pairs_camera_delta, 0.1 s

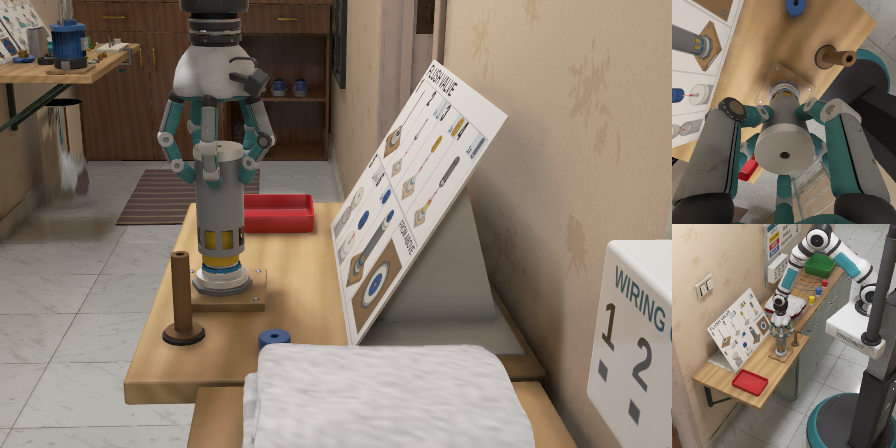R -141 -66 953, -2 95 33, -94 -13 32, 52, tips 0 -33 146, 32 -10 146, 20 28 146, -20 28 146, -32 -10 146. Camera 1157, 2 -94 -33

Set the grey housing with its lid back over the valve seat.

position x=-1 y=+15 z=+5 grip=-15 thumb thumb_x=+0 thumb_y=+16 thumb_z=-7 index index_x=-22 index_y=+5 index_z=-10 middle middle_x=-13 middle_y=-19 middle_z=-10 ring ring_x=+13 ring_y=-19 ring_z=-10 little little_x=+22 little_y=+7 little_z=-10
